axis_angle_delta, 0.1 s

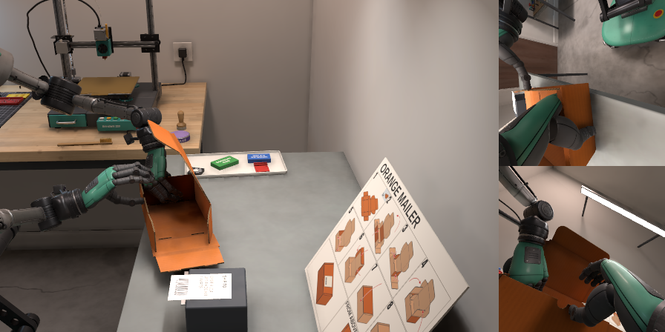R 490 -24 975, 89 24 -39, 37 10 92, 52, tips 16 15 124, 21 82 125, 4 82 126, -13 83 121, -28 85 109. L 548 108 880, 62 6 -78, 42 81 40, 0, tips 27 -33 124, 17 -50 122, 4 -47 120, -12 -52 119, -27 -54 109. Base. Camera 690 -1223 1571, 4 91 -41, 100 -4 -1

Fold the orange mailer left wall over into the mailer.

right position: 0.4 -0.1 -0.3; rotation: -0.11 -0.97 -0.21 0.7; gripper: 5.7; thumb: -0.1 -0.5 0.1; index: 0.0 0.0 0.0; middle: 0.0 0.0 0.0; ring: 0.0 0.0 0.0; little: 0.0 0.0 0.0
left position: -0.5 -0.5 -0.1; rotation: -0.53 -0.13 -0.84 3.1; gripper: 0.0; thumb: -0.9 -4.0 -2.1; index: 0.3 1.3 -0.7; middle: 0.0 0.0 0.0; ring: 0.0 0.0 0.0; little: 0.0 0.0 0.0
